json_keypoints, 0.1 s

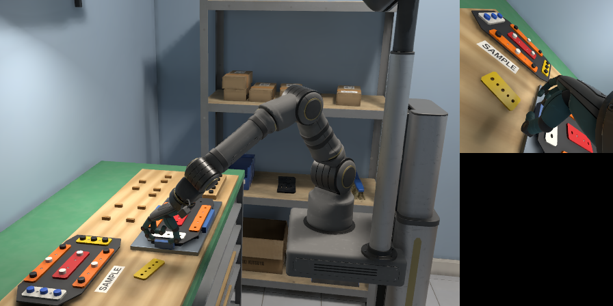R 479 290 57, -1 0 -100, 98 -20 -1, 23, tips 14 15 90, 14 65 91, 5 36 62. Base. Camera 155 1283 608, 15 -94 -30, -99 -16 1
{"arm": {"points": [480.3, 290.1, 176.6, 457.9, 294.5, 56.8, 500.3, 285.7, 56.4], "thumb": [13.8, 14.6, 90.1], "index": [13.8, 64.5, 91.4], "middle": [5.2, 36.3, 62.4]}, "base": [0.0, 0.0, 0.000]}

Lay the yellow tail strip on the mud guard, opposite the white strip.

{"arm": {"points": [491.6, 338.1, 163.9, 470.5, 343.6, 44.0, 512.5, 332.6, 43.9], "thumb": [13.7, 14.4, 90.1], "index": [13.8, 64.6, 91.4], "middle": [5.2, 36.4, 62.5]}, "base": [0.0, -0.1, 0.000]}
